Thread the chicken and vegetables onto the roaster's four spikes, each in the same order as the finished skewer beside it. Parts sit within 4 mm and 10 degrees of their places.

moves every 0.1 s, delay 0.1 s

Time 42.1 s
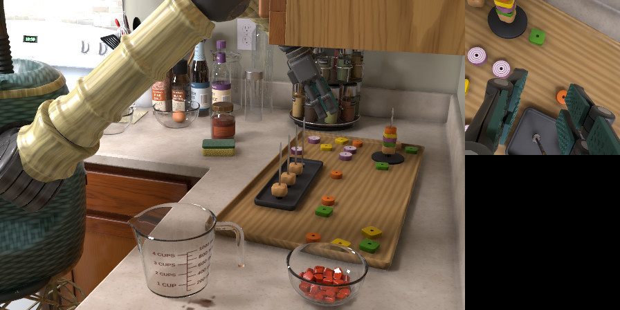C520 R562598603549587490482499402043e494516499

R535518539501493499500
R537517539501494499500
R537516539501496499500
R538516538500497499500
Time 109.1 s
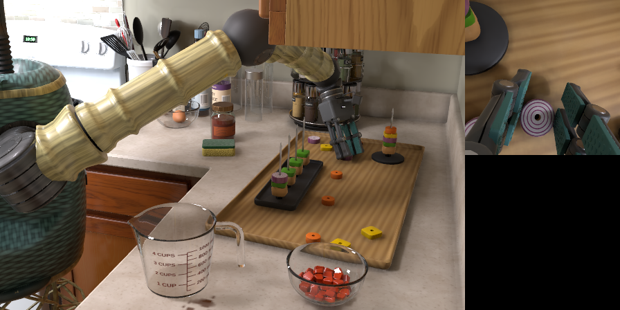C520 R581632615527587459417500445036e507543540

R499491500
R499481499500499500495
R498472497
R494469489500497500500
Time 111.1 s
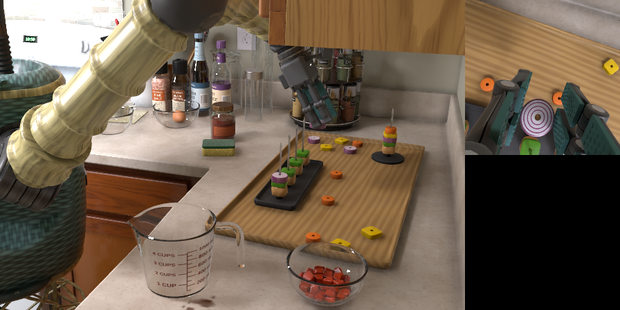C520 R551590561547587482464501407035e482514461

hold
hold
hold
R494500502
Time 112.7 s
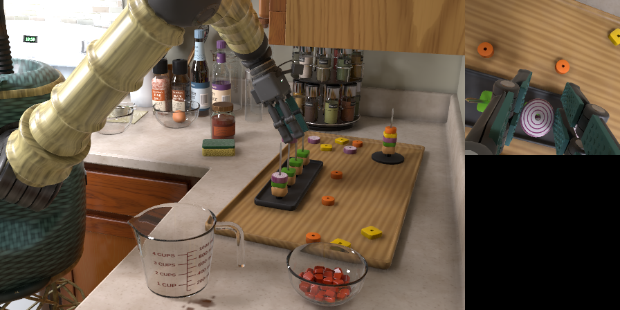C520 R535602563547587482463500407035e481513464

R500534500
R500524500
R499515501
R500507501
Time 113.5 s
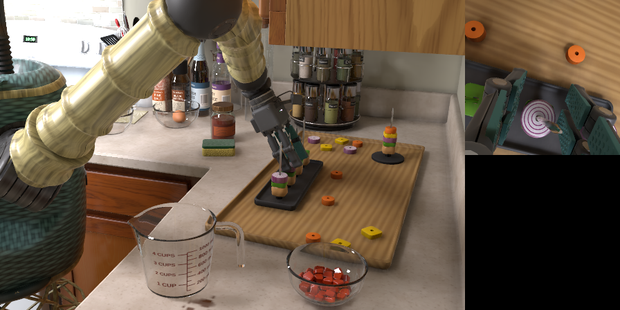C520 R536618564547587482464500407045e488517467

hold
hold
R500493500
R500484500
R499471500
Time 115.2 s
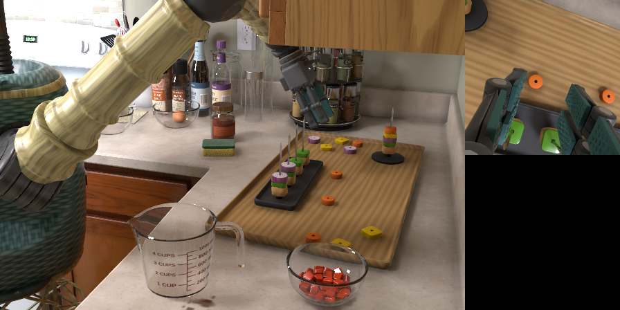C520 R556599589546587481463499407045e491514489

R531522540
R531522540
R531521541
R531521541
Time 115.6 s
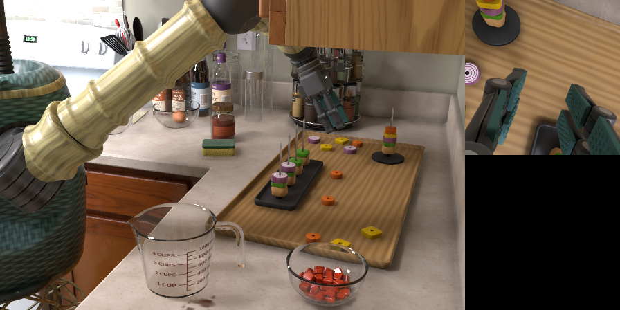C520 R569609606546587481463499407045e499522508

R531521541
R529520538
R526518534
R519513525
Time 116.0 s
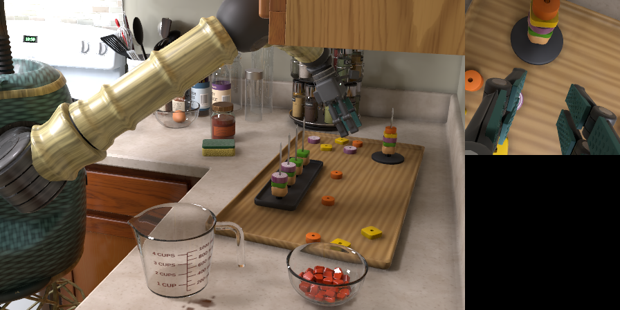C520 R583617623546587481463499407045e505533528

R511509516
R505504507
hold
hold
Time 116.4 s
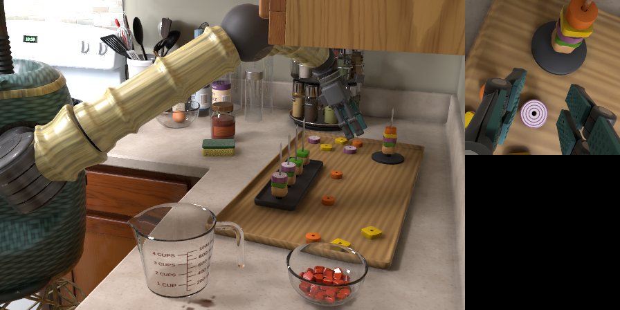C520 R587621629546587482463500407045e507540536

hold
R500504500
R500510500
R501518500
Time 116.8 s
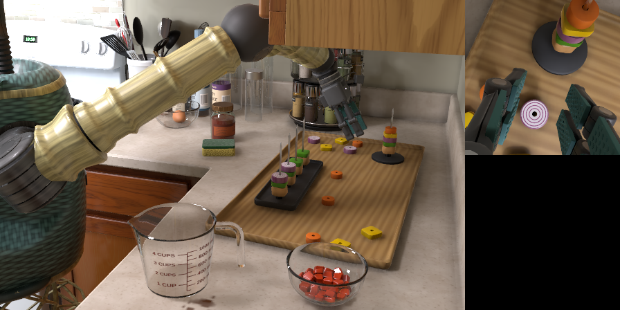C520 R587622629546587482463500407045e507540536

R501523500
R500521500
R499514500
R499506500
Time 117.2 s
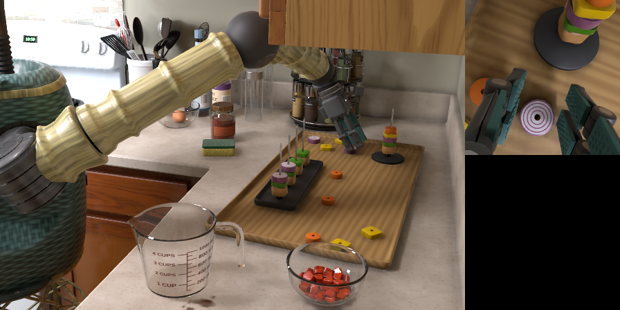C520 R587630629546587482463500407045e509544537

hold
hold
R500500500500500500487
hold
hold
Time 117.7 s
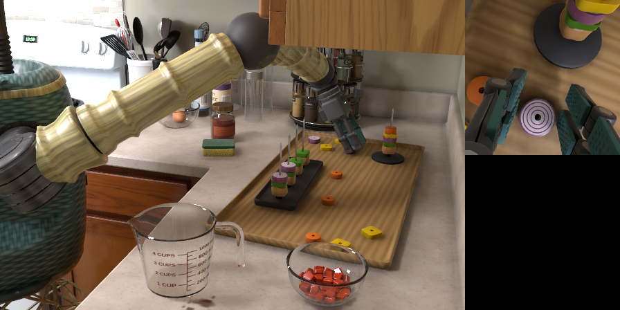C520 R587631629547587482463500407042e509544537

hold
hold
R499500500500500500496
R499497500
R500491500
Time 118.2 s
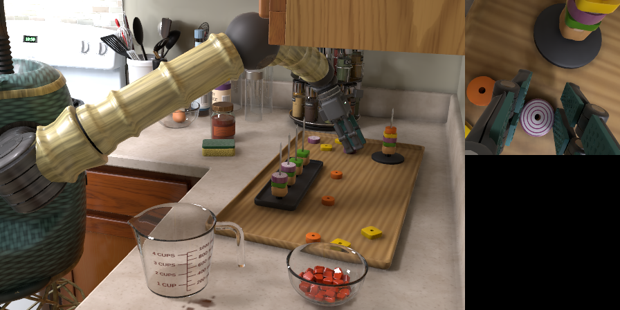C520 R587631629547587482463500407034e509544537

R500482500
R498473498
R494470490
R488472479
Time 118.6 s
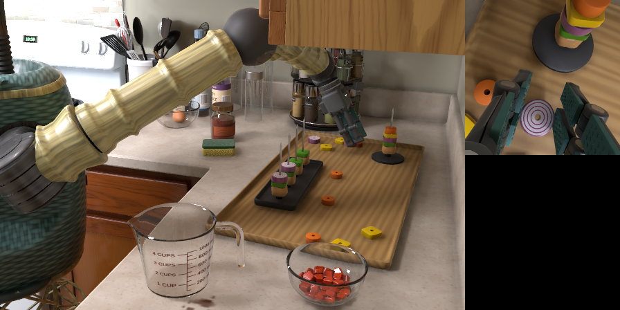C520 R587624629547587482463500407034e508541536

R484474470
R480476464
R478477460
R477476459
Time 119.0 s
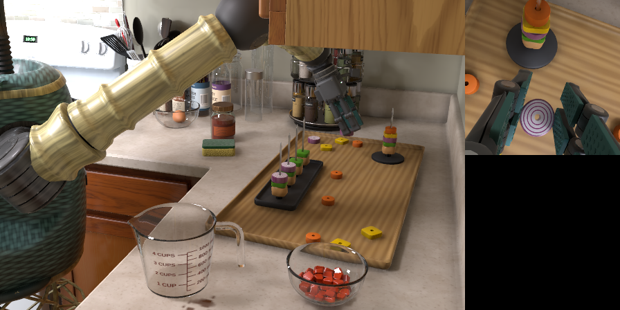C520 R580613617547586482464501407034e504530522

R477476458
R477477459
R477477459
R477476459
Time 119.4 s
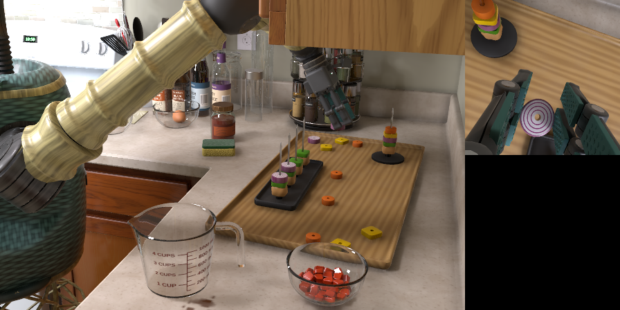C520 R570603599547586483464501407034e498520503

R478477460
R480479463
R484484471
R489489481
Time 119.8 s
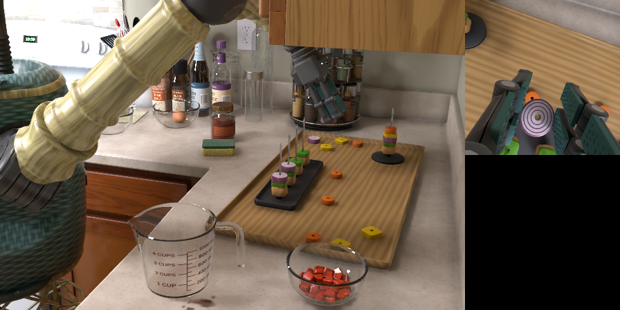C520 R561593582547586483464501407034e490514484

R494494491e498500488
R498498497e501501495
hold
hold
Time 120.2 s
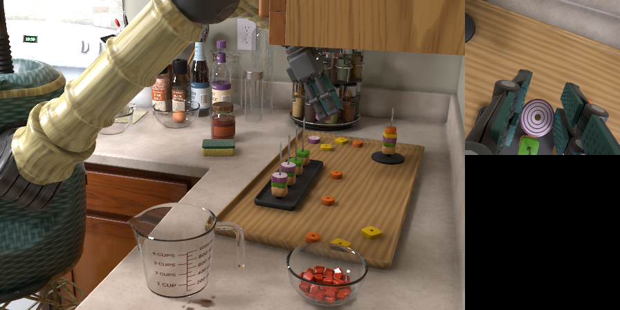C520 R557590577547587482464500407034e488513478

hold
R494500501
R486500502
R475501504
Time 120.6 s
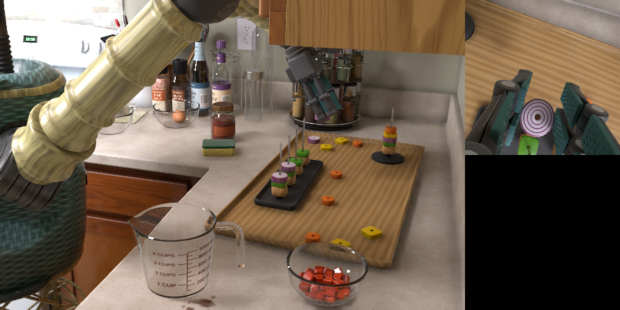C520 R556590577547587482463500407034e488513478

R468502505
R470504505
R477505504
R487509503
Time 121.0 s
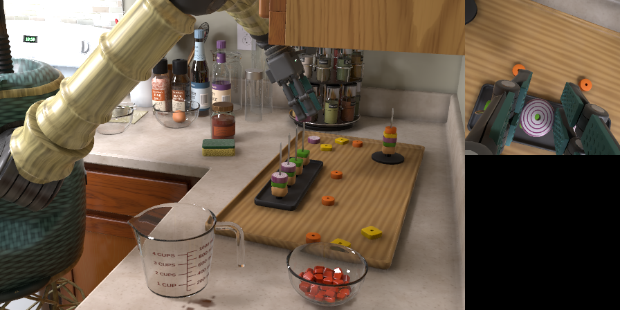C520 R544591579547586482464500407034e485510478

R495513501
R500516500
R500519500
R500527500
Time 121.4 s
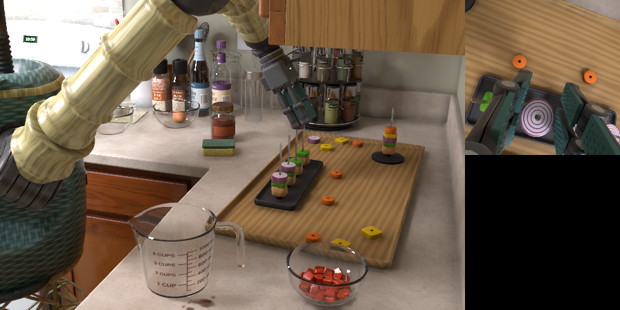C520 R542597579547587482463500407034e485510479

R500534500
R500536500
R500533500
R499525500e510510504
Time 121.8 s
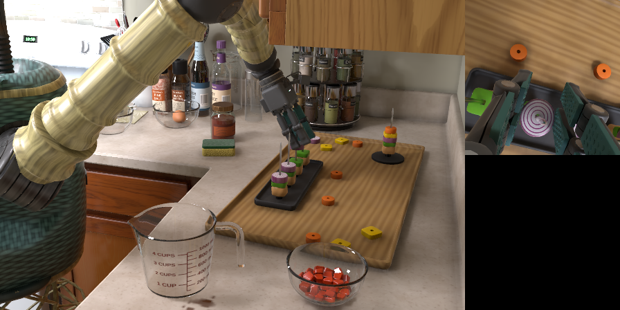C520 R542612579547587482463500407034e489513482

R499515501
R499507501
R500502500500499500511
hold
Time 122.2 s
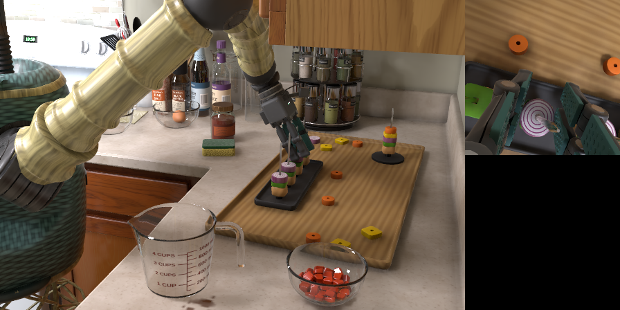C520 R542618580547587482464500407034e492516484

R500499500500500500500
hold
hold
hold
hold
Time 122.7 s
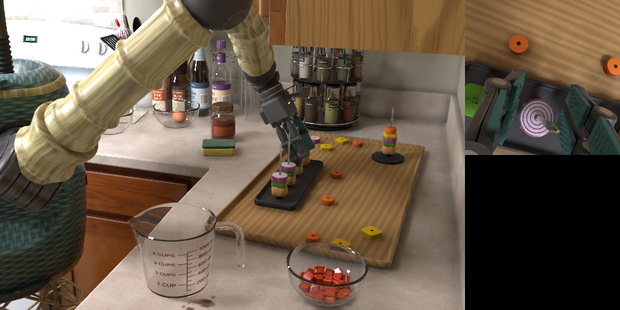C520 R542618580547587482464500407045e492516484

R499494500
R499486500
R500472501
R500461501
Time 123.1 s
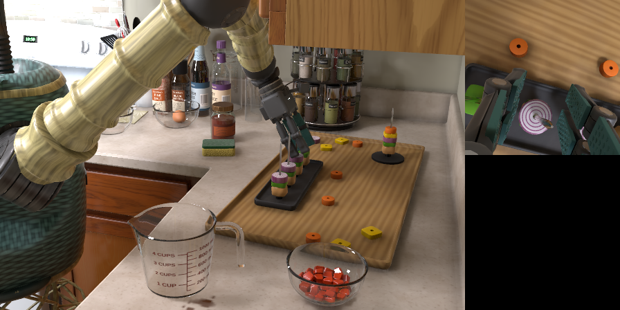C520 R542614579547587482464500407045e491515483

R500453501
R500452502
R503458510
R506469521
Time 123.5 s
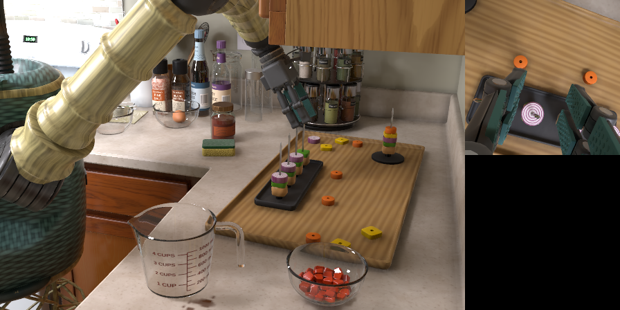C520 R542594580547587482464501407045e485510479

R510483534
R513494544e510502542
R515501549e512506548
R515504551e511508550
